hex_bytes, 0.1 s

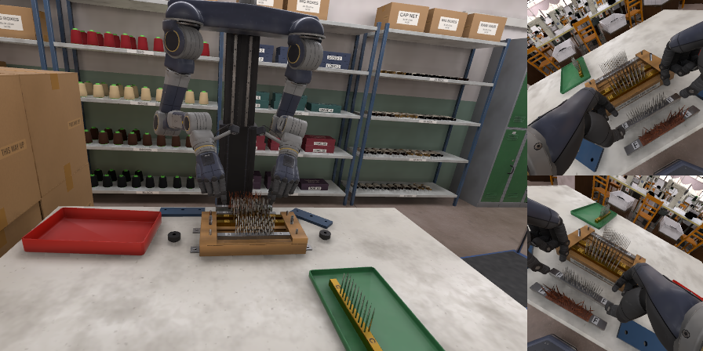R -90 353 788, 25 96 7, 25 0 -97, 13, tips 15 27 124, 16 67 125, 7 44 74, -10 40 66, -22 39 60. L 51 352 812, -26 97 -2, -7 0 100, 13, tips 15 -27 124, 15 -67 126, 6 -43 74, -10 -40 66, -21 -39 59. Base. Camera 417, 3 33 94, 100 -8 0

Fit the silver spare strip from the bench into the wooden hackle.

7E980386E7E87E0816DEA8008008008008008008008008008008008008008008007D77FB8717FA800818DDC800800800800800800800800800800800800800800800800800800
